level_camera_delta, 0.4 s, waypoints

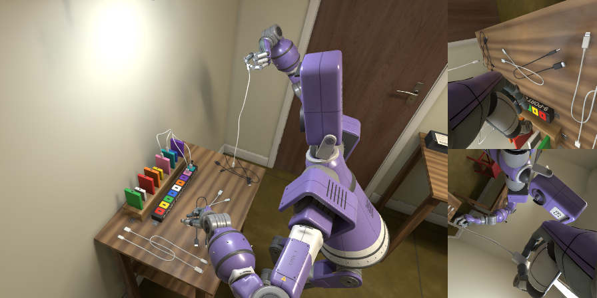R 126 462 1013, -85 24 -48, 49 -1 -87, 4, tips 17 33 106, 18 60 108, 7 45 63, -10 44 56. L -63 884 592, -83 48 29, -52 -48 -70, 19, tips 15 -30 124, 24 -64 125, 6 -64 125, -10 -40 66. Base. Camera 1049, 5 66 75, 100 -8 0

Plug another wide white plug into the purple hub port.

R500500500500500500496t501514492i503485491m500500500r500500500 L500500500500500500499t500500500i500500500m500500500r500500500 B500500500
